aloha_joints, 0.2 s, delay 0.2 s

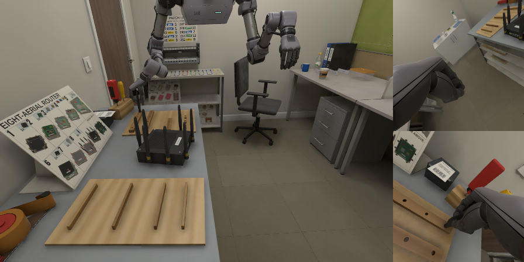R joints -35 17 114 -21 -88 108, 186 -452 958, 0 0 -100, -10 -99 0, 6, tips 15 36 124, 21 58 125, 5 57 125, -11 40 65, -27 38 59. L joints 8 12 127 19 -97 -3, 468 281 1167, 1 0 -100, -97 25 -1, 0, tips 14 -38 124, 21 -48 125, 5 -49 125, -11 -51 122, -29 -52 109. Torso joints 676. Base. Camera 1394 -258 1366, -88 11 -47, 14 99 -3
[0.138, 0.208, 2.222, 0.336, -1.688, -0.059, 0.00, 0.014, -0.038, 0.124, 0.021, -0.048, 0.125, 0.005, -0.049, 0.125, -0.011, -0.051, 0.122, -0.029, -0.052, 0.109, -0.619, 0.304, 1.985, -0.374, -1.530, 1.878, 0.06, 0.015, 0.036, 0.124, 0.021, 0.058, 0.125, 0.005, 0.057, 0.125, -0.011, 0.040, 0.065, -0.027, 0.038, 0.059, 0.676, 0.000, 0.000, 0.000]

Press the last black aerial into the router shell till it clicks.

[0.138, 0.208, 2.222, 0.337, -1.689, -0.058, 0.00, 0.015, -0.042, 0.123, 0.020, -0.051, 0.125, 0.005, -0.049, 0.124, -0.012, -0.051, 0.122, -0.029, -0.052, 0.109, -0.636, 0.331, 2.054, -0.352, -1.585, 1.875, 0.00, 0.020, 0.071, 0.107, 0.019, 0.038, 0.116, 0.005, 0.040, 0.116, -0.011, 0.040, 0.061, -0.027, 0.038, 0.056, 0.676, 0.000, 0.000, 0.000]
